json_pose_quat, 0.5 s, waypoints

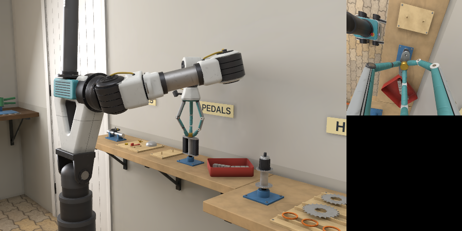R 493 -135 130, 0 0 -100, 94 -35 0, 20, tips 0 -16 198, 15 7 199, -14 9 198. Camera -689 -1216 469, 70 70 -16, 71 -71 0
{"arm": {"position": [0.493, -0.135, 0.130], "rotation": [0.000, -0.821, -0.571, 0.000], "gripper": 0.020, "thumb": [0.000, -0.016, 0.198], "index": [0.015, 0.007, 0.199], "middle": [-0.014, 0.009, 0.198]}}

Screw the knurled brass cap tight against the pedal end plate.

{"arm": {"position": [0.494, -0.135, 0.130], "rotation": [0.002, -0.999, 0.032, 0.001], "gripper": 0.005, "thumb": [0.000, -0.004, 0.194], "index": [-0.005, -0.002, 0.191], "middle": [0.003, -0.003, 0.191]}}
